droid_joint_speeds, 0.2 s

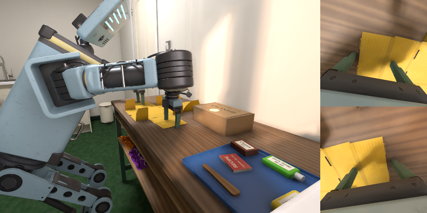R joints 133 45 -104 113 94 -77 66, 480 -189 15, 0 6 -100, 0 -100 -6, 99. L joints 121 59 -90 113 90 -85 54, 481 277 16, 1 -7 -100, -1 -100 7, 100. Torso joints 307. Base. Camera 111 -840 297, 41 87 -26, 90 -43 -3

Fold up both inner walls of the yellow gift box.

[0.00, -0.04, 0.02, -0.01, 0.02, 0.00, 0.01, 0.10, 0.00, -0.02, 0.01, 0.02, 0.00, -0.01, 0.05, 0.09, -0.001, 0.000, 0.000, 0.00]
